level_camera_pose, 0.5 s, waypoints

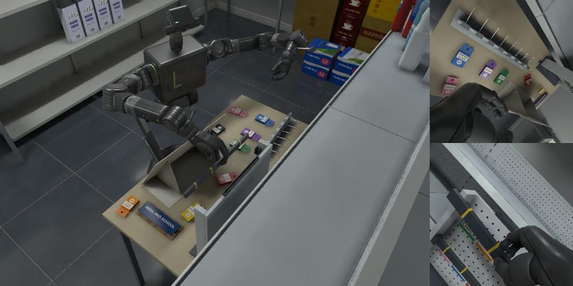R 14 936 828, 28 94 -20, 88 -34 -33, 2, tips 20 51 119, 23 71 125, 3 65 124, -9 33 67, -19 34 61. L 291 937 1391, -74 -3 -68, -7 -99 12, 26, tips 15 -26 124, 23 -67 125, 6 -67 125, -10 -40 66, -22 -39 60. Base. Camera 1279, 0 71 70, 100 0 0
R504734457528594480588466467002t500500500i500500500m500500500r500500500l500500500 L573734598426497432493401512026t500500500i500500500m500500500r500500500l500500500 B500500500

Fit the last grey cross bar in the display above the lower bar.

R505732454523595477588470463000t500519488i499486496m501490496r500500501l501500500 L573734598426497433493401513027t500500501i500501501l501500500 B499500500
